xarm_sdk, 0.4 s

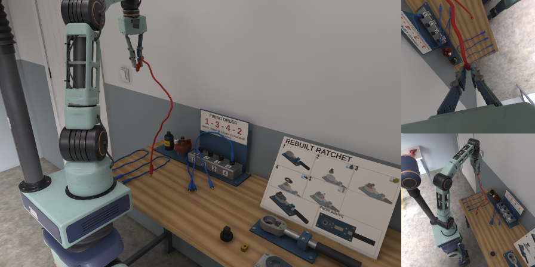R 443 265 525, 11 7 -99, -97 22 -9, 14. Base. Camera -338 -742 737, 70 59 -40, 65 -76 1
arm.set_servo_cartesian([442.7, 265.2, 524.8, -174.9, 5.4, -102.5])
arm.set_gripper_position(87)
base.move(0.0, 0.0, 0.0)

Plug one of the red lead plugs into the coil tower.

arm.set_servo_cartesian([392.2, 281.5, 486.0, -180.5, -6.9, -88.4])
arm.set_gripper_position(0)
base.move(-0.2, -0.1, 0.0)
